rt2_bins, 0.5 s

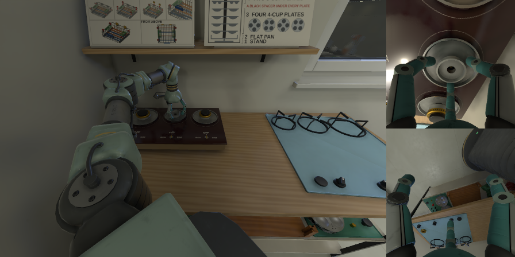R 346 -319 304, 0 0 -100, 0 100 0, 142, tips 0 -82 147, 71 41 147, -71 41 147. L 433 665 94, 0 0 -100, 0 100 0, 68, tips 0 42 147, 36 -21 146, -36 -21 147. Base. Head 50 40. Camera 79 67 558, 48 59 -65, 77 -64 0

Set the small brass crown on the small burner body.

0 128 128 128 128 128 128 0 128 128 128 128 128 128 128 128 128 130 84 148 128 128 123 116 128 131 128 131 126 128 124 126 128 128 128 128 128 128
